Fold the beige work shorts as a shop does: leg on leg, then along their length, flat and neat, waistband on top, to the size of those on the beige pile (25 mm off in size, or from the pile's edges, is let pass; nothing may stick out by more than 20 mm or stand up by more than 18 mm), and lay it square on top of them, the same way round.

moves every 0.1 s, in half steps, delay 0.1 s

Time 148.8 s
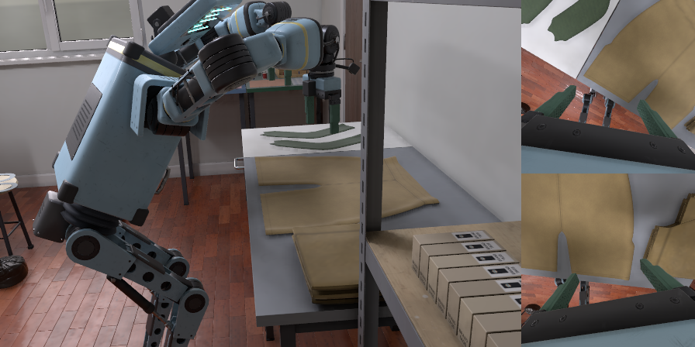C520 R536580561500600499540499409110e483530505 L513569667500600500541500409110e455532714

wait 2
R502500496500502500500
R504500489502504499500
R508502484503508498500
R510504477503510498500
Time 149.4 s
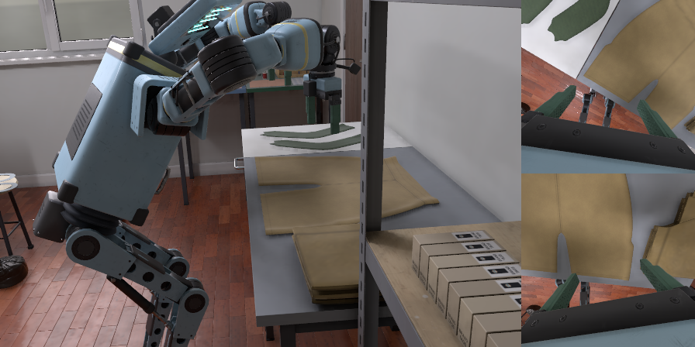C520 R537581559500600500538500408110e482531504 L513569667500600500541500409110e455532714

R513504470505514496500e487514482
R515506466506516498500e484518479
R517508462508518497500e486526478
R519514458508520497500e486534475
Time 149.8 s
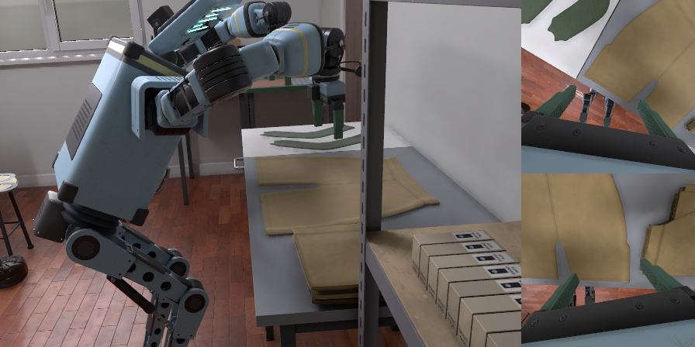C520 R539582553503600504528503404110e480535501 L513569667500600500541500409110e455532714

R519518455508520497500e485538474
R519524455510522497500e489544476
R519530458512524499500e489550476
R519536463512522499500
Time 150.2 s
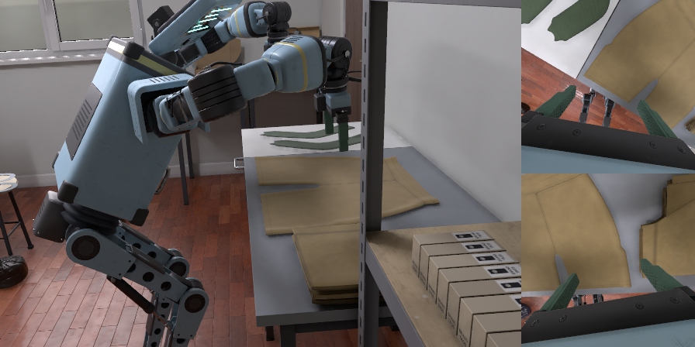C520 R543586543506599511512510401110e477543495 L513569667500600500541500409110e455532714

R523540467510522500500
R523548475511522502500
R524552485512520503500e508562494
R526556498512518503500e517566500
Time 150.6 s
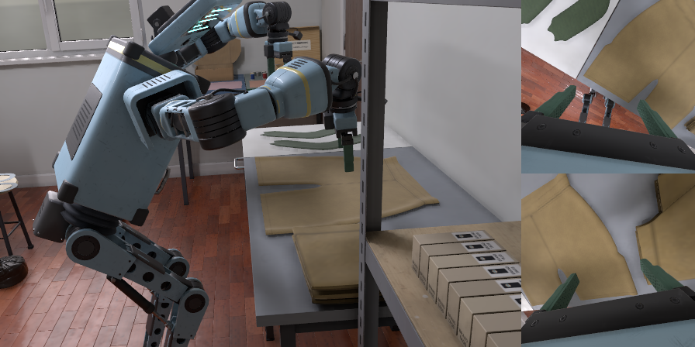C520 R547594537508598517497517402110e477557491 L513569667500600500541500409110e455532714

R529558508511516504500
R531558521508512504500e531564514
R533556533506510505500e534558522
R535550546505508504500e540554530
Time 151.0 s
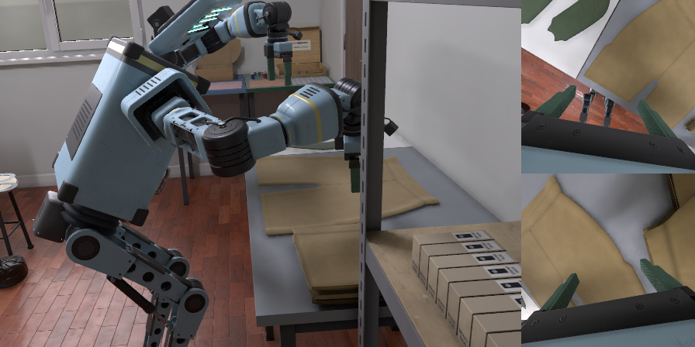C520 R554608539507597525484526405110e481571493 L513569667500600500541500409110e455533714

R535546559504506502500e546550538
R536540568e547542542
R537530575500500500500e553530550
R537522582497498500500e554520555
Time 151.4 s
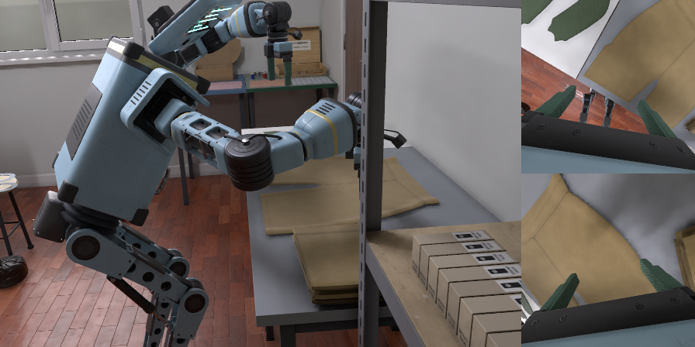C520 R562618552506596527480528406110e491582501 L513569667500600500541500409110e455532714

R536512588495498496500e555512559
R535504589492498493500e550506560
R532500591491498494500e552496566
R531498594488500494500e552488571
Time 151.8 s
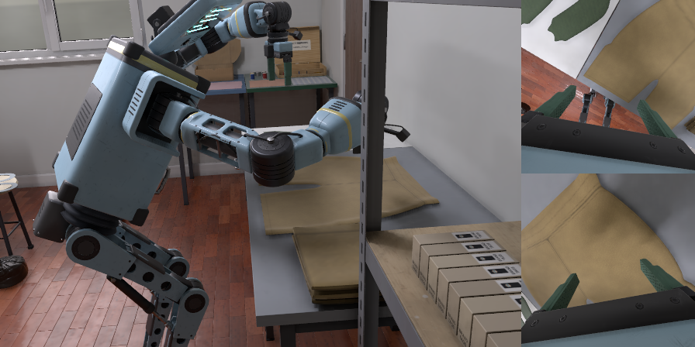C520 R570621571507597523482524405110e503585514 L513569667500600500541500409110e455532714

R527496595487504492500e547482572
R522494591486506491500e543476573
R520490585484506489500e537472572
R519486578486506488500e531468567
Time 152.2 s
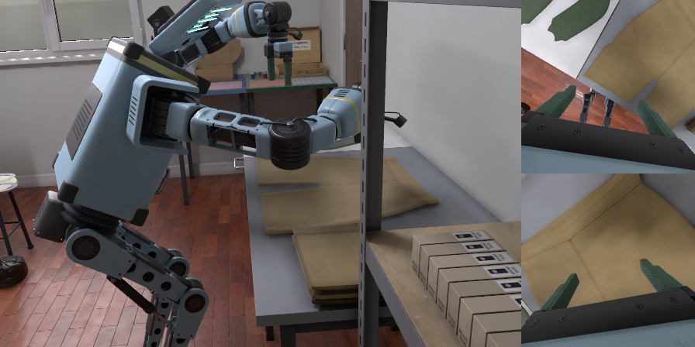C520 R576620591513598512481514403110e514581529 L513569667500600500541500409110e455532714

R516482568486508488500e524466562
R514478562486508485500e520468560
R513474553488506484500e515468554
R514476545488506484500e511470547
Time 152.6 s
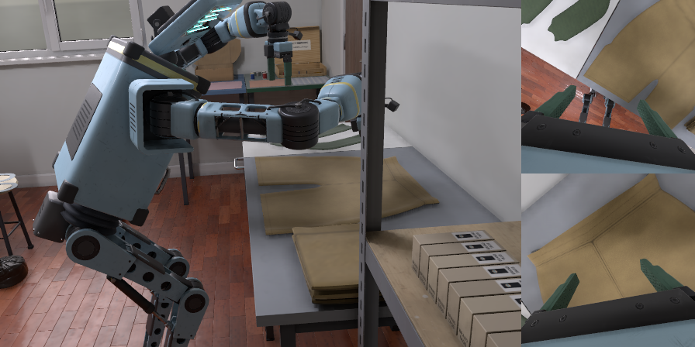C520 R580616605523597501476506403110e520574544 L513569667500600500541500409110e455532714

R512476536489504486500e507474540
R509478531490504487500e506474538
R508478524494504489500e505476529
R507484520496502491500e502482519
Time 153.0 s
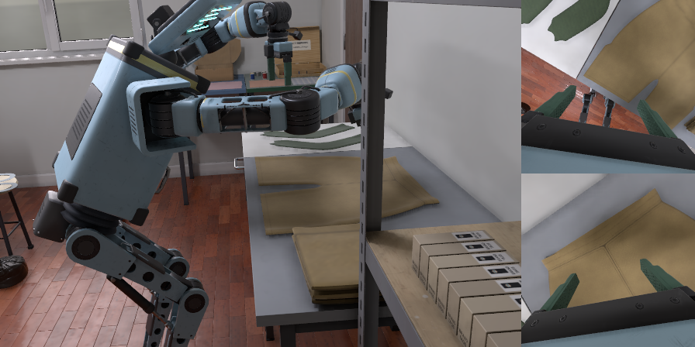C520 R582610613532594492473501404110e522568553 L513568667500600500541500409110e455532714

R504490512497502492500
R502492506
R501496502
hold
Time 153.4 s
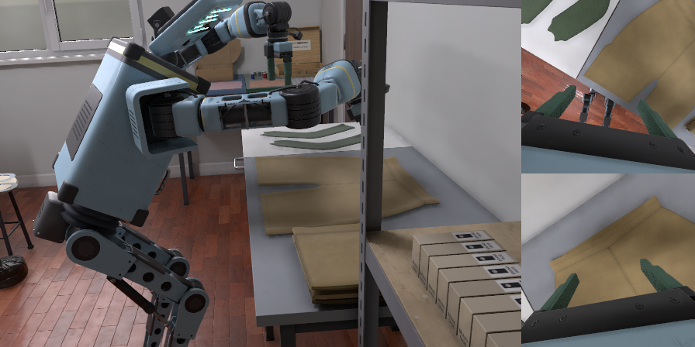C520 R583608615536593490472500404110e522565556 L513569667500600500541500409110e455533714

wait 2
B500499500
B499497501
B498494503
B497491505
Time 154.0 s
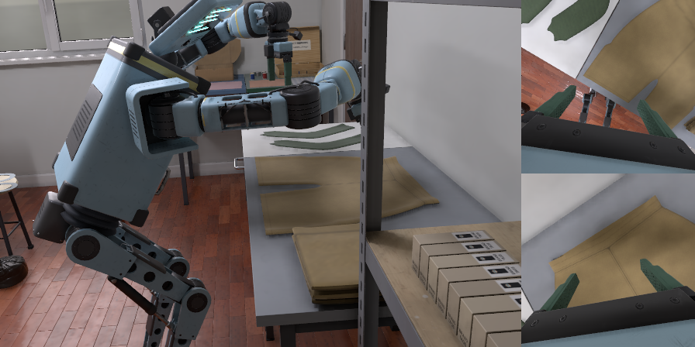C520 R583608615536593490472500404110e522565556 L513569667500600500541500409110e455533714

B496488506
B495484507
B494481508
B494479509
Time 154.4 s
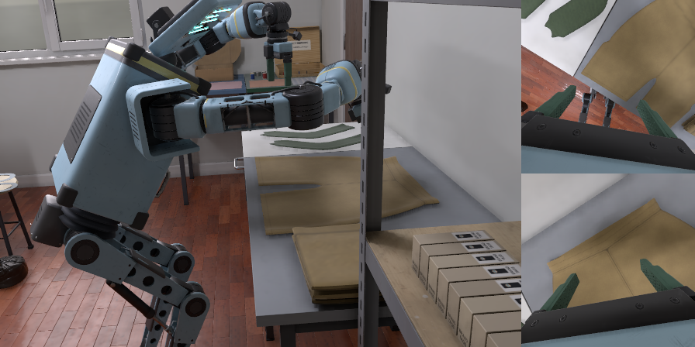C520 R584608613536593491474500403110e524565553 L512569663500600500543500410110e454533709

B493477511
B492474512
B491472513
B491469514
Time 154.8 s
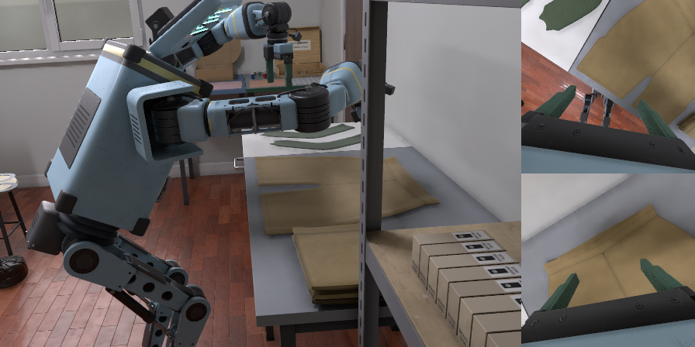C520 R585608608537593492477500403110e527565547 L512569656500600500546500411110e452533701

B490468515
B490466515
B489464516
B489463517
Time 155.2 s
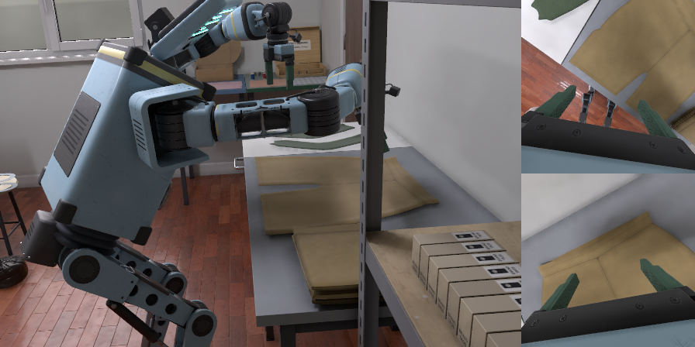C520 R587608602537593493482500402110e532565538 L512569646500600500550500413110e450533689

B488462518
B488461518
B488461518
B488460518
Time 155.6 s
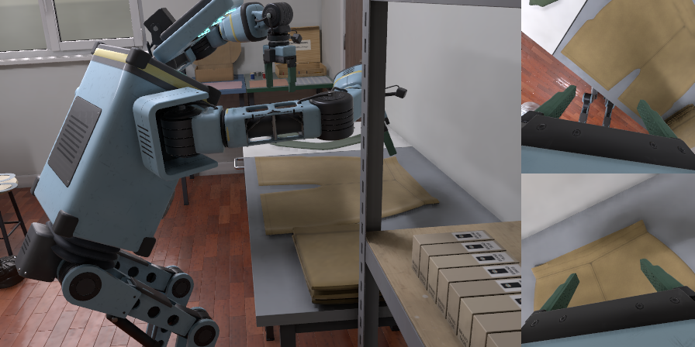C520 R590608595537593496487500401110e538565528 L513569635500600500555500416110e448533674

B488460518
B488460518
B488461518
B488461518
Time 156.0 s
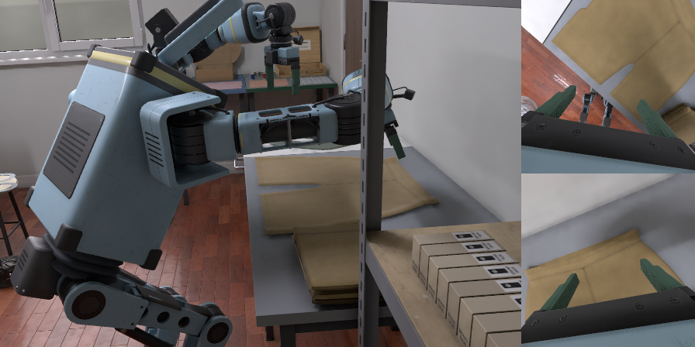C520 R593608587537593498493500400110e545565518 L514569623500600500559500419110e447533659

B489462517
B489463517
B489465516
B490466516
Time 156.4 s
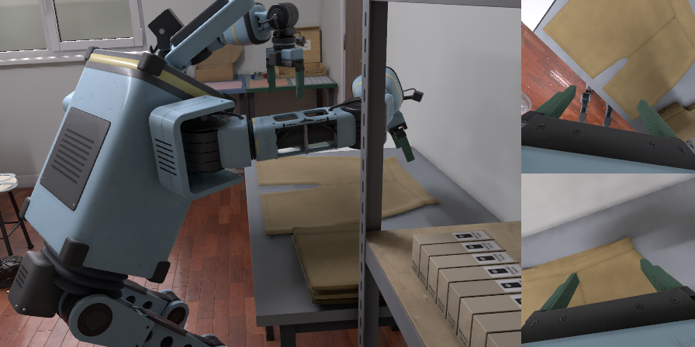C520 R596608581537593499497500400110e552565509 L515569614500600500563500422110e447533645

B490467515
B491470514
B491472512
B492474512
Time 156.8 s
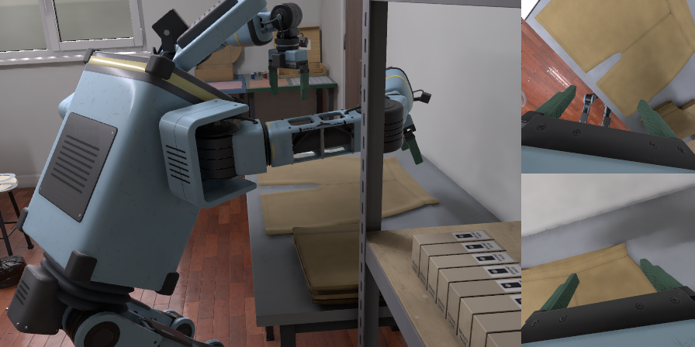C520 R600608576537593501502500400110e559565502 L517569605500600500566500425110e448533633

B493477511
B494480509
B494482508
B495485507
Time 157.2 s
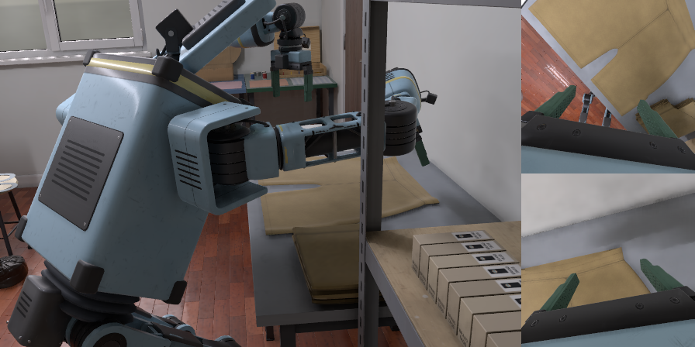C520 R602608572537593502505500400110e564565496 L519569598500600500569500427110e449533624

B496488506
B497491504
B498494503
hold
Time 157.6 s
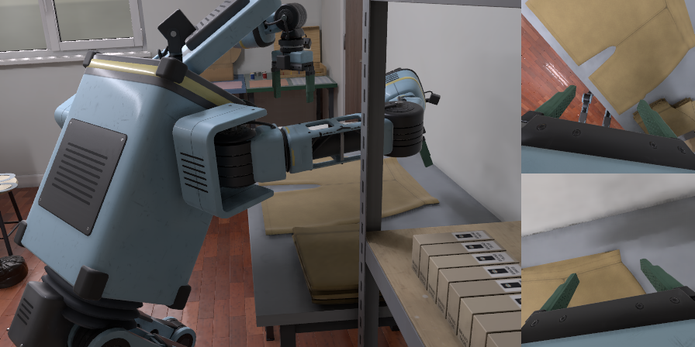C520 R603608570537593503507500400110e566565494 L520569594500600500570500429110e449533619

hold
hold
R500504500 L497506490500504500500
R502506499500500500496 L497514477500508500495
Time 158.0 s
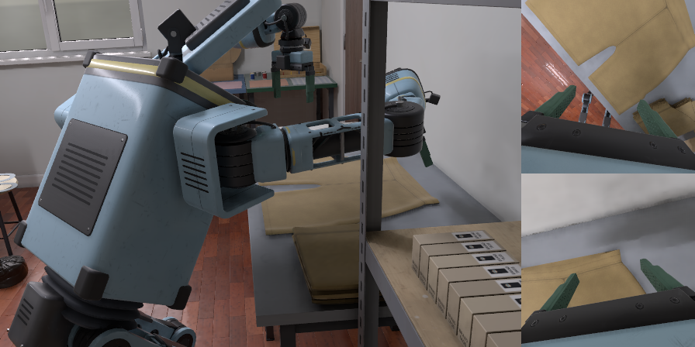C520 R603608570537593503507500400110e567565493 L519569594500600500570500429110e449533618

R504510499 L496520468500510500500
R504512499500500500493 L495524464500510500495
R503512500 L494526459500512500500
R503512500500500500497 L493530455500514500495
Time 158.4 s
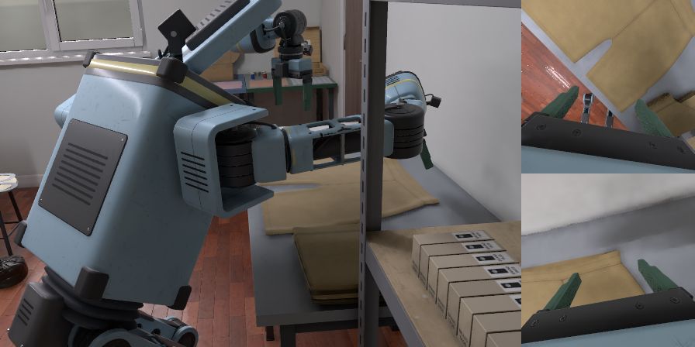C520 R604611570537593503507500400102e567566493 L518573587500600501564500424101e450534618

R504516499 L491534452500516500500
R504518499500500500496 L491536452500518500495
R504516499 L490540450498518501500
R504516499500500500495 L489542448498518501495
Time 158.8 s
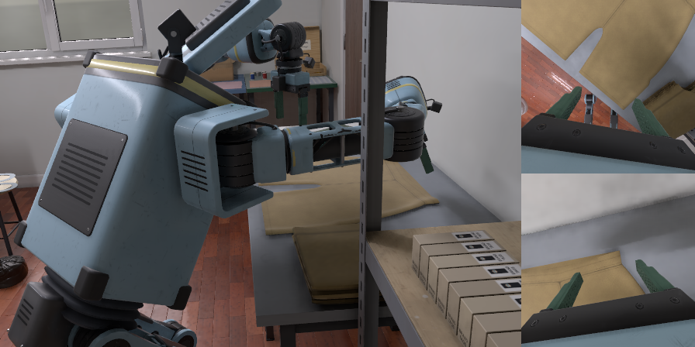C520 R605614569537593503507500400095e567568493 L517581577500600501554500416091e452537618

R506518498 L487546447500520500500
R506518498500500500496 L489546448500520500495e517514490
R506518498 L489548448500520500500e519516488
R504518499500500500495 L486550448500520500494e519518488
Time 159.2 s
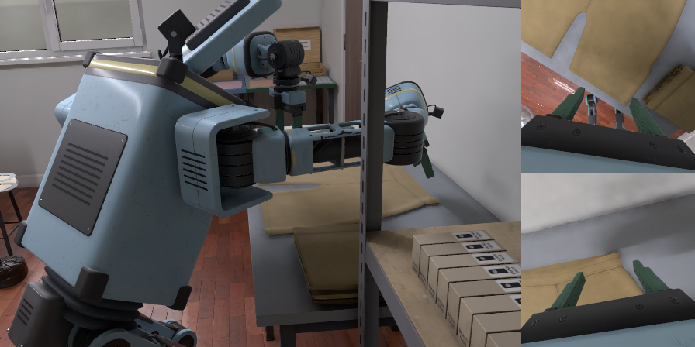C520 R606618569537593503507500400086e567570493 L514591565500600501542500409081e456540616

R504520499 L487552450498520501500e520520487
R504520499500500500496 L487552452498520501500
R507518500 L486554455499518498500
R504520499500500500496 L486554455499514498494
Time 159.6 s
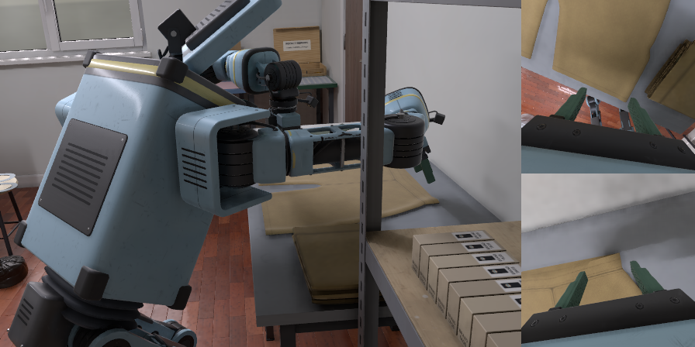C520 R607622569537593503507500400077e567571493 L511602554500600500527500404075e460545613

R504518499 L486554458500512500500
R504516499500500500496 L485552461500512500500
R504516499 L485552464500512500500
R504516499500500500497 L486550465500510500496
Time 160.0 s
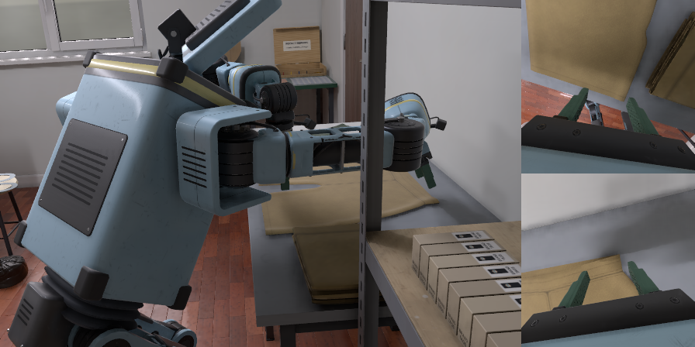C520 R608626569537593503507500400069e567573493 L508614546500600500518500402069e465551610

R504516499 L487548470500510500500
R504514499 L488546474500510500500
R503512500 L489542476500508500500
R503510500500502500496 L489538478500508500497
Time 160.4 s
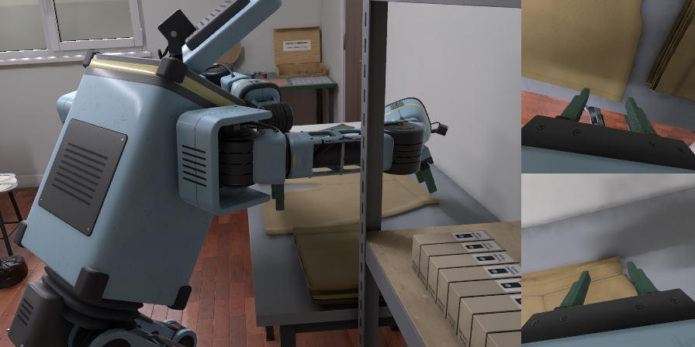C520 R609629568537593503507500400066e567575493 L505624539500600500511500401065e468556606

R503510500 L490532483500506500500
R503508500 L493526488500504500500
L497514492
L500506497499502498500
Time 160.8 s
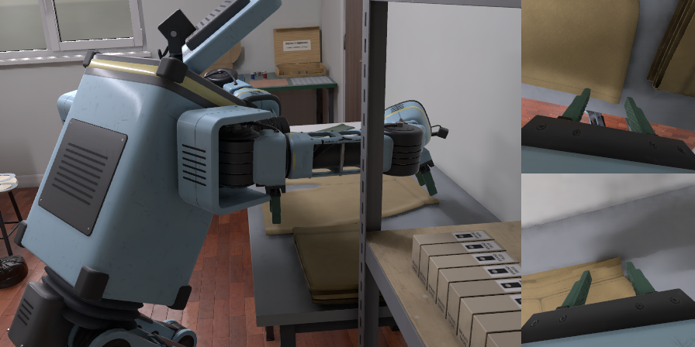C520 R610631568537593502506500400062e566576494 L503630536500600500507501400062e471560603

R500500500
L498500501
hold
L500500500
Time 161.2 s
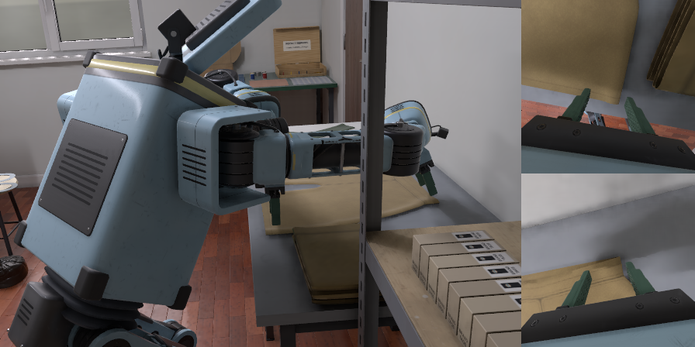C520 R610631568537593502506500400062e566576494 L503631536501600500506500400062e471560604

R500504500 L502504499
R500510500502498499500 L500510500501500502500e502496496
R500514500e501500494 L499514498
R499516498503500500500 L499516498503500500500
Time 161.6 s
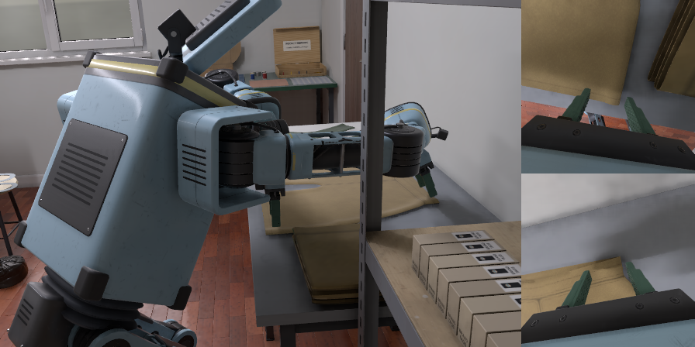C520 R610632568538593503507501400062e566577494 L503632536500600500506500400062e471560603

R500514500503500500500 L499520498503500500500
R500520500503498500500 L499522498503500500500
R502518499503498500500 L499518498503500500500
R500518497 L499518498503500500500
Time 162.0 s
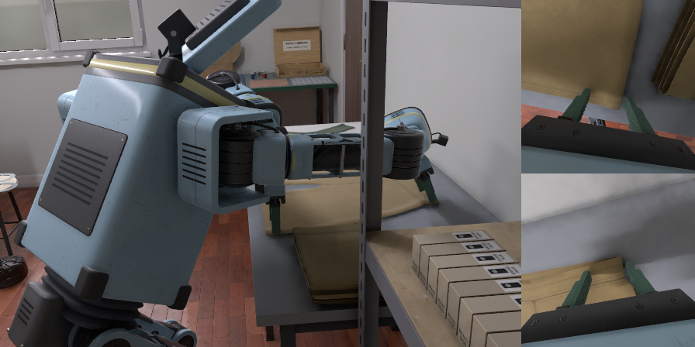C520 R610636568538593505507503400062e567578493 L503637535500600502506502400062e472562601

R500514500503498500500 L500516500503500500500
R498510501 L500512500502500499500
hold
R500502500
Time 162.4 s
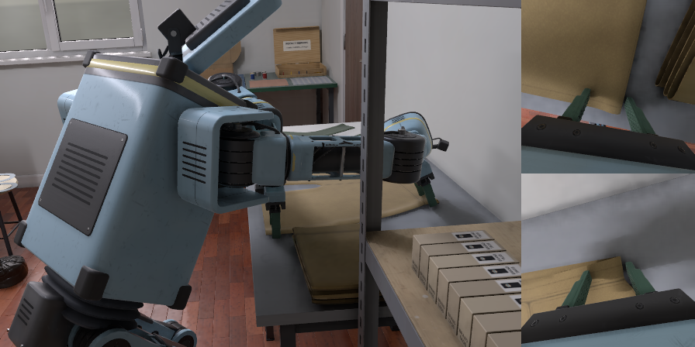C520 R610639568537593507508504400062e567579491 L503639535500600504506504400062e473563600

hold
hold
R498504501 L500504500
R500506500 L500506500
R500506500
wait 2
